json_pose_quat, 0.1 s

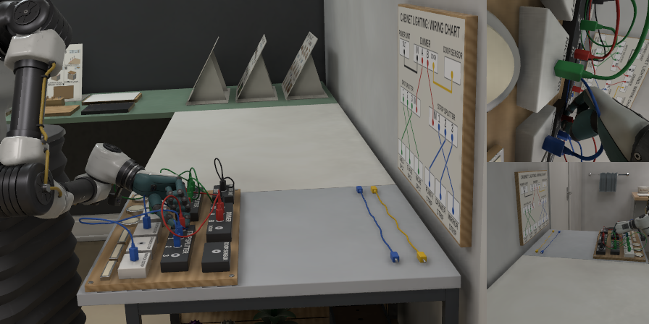R 81 -415 869, -64 -56 -53, 67 -74 -2, 0, tips 13 37 123, 16 60 126, 7 44 66, -10 42 58, -22 41 52. Base. Camera -1225 -958 1363, 93 28 -25, 28 -96 -6
{"arm": {"position": [0.081, -0.415, 0.869], "rotation": [0.167, 0.815, 0.316, -0.456], "gripper": 0.000, "thumb": [0.013, 0.037, 0.123], "index": [0.016, 0.060, 0.126], "middle": [0.007, 0.044, 0.066], "ring": [-0.010, 0.042, 0.058], "little": [-0.022, 0.041, 0.052]}, "base": [0.000, 0.000, 0.000]}

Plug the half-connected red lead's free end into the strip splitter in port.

{"arm": {"position": [0.080, -0.414, 0.870], "rotation": [0.165, 0.814, 0.317, -0.457], "gripper": 0.011, "thumb": [0.015, 0.027, 0.124], "index": [0.015, 0.066, 0.125], "middle": [0.006, 0.043, 0.070], "ring": [-0.010, 0.041, 0.062], "little": [-0.021, 0.040, 0.057]}}
